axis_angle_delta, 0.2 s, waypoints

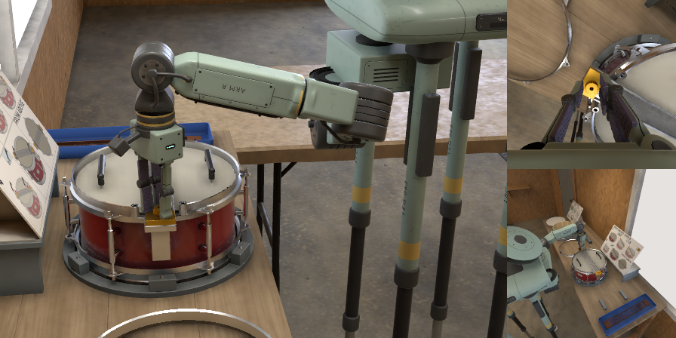R 654 285 1008, 0 0 -100, 40 -91 0, 27. Base. Camera 826 1581 1658, -23 -88 -41, -97 25 1

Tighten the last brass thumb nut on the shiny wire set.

position: -0.1 0.0 0.1; rotation: 0.00 0.00 1.00 51.0
base: 0.0 -0.1 0.0
